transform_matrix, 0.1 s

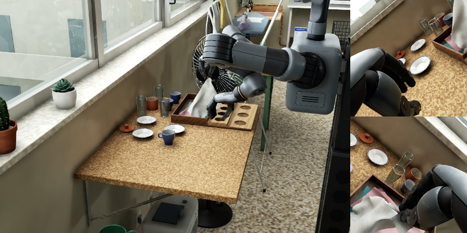R 503 -229 204, -1 3 -100, 100 7 -1, 0, tips 14 38 124, 24 50 125, 6 50 126, -13 48 121. L 388 32 124, 23 -8 -97, -96 12 -24, 24, tips 17 -26 123, 25 -67 124, 6 -67 124, -14 -66 121. Base. Camera 91 1618 794, 27 -88 -39, -96 -29 0
right matrix: -0.070 0.997 -0.009 0.503 0.997 0.071 0.030 -0.229 0.030 -0.007 -1.000 0.204; gripper: 0.000; thumb: 0.014 0.038 0.124; index: 0.024 0.050 0.125; middle: 0.006 0.050 0.126; ring: -0.013 0.048 0.121
left matrix: -0.138 -0.963 0.232 0.388 -0.989 0.121 -0.084 0.032 0.053 -0.242 -0.969 0.124; gripper: 0.024; thumb: 0.017 -0.026 0.123; index: 0.025 -0.067 0.124; middle: 0.006 -0.067 0.124; ring: -0.014 -0.066 0.121
base: 0.000 0.000 0.000

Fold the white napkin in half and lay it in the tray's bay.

right matrix: -0.070 0.998 -0.007 0.505 0.997 0.070 0.027 -0.241 0.028 -0.005 -1.000 0.196; thumb: 0.021 0.073 0.106; index: 0.022 0.030 0.115; middle: 0.006 0.037 0.118
left ring: -0.015 -0.066 0.121
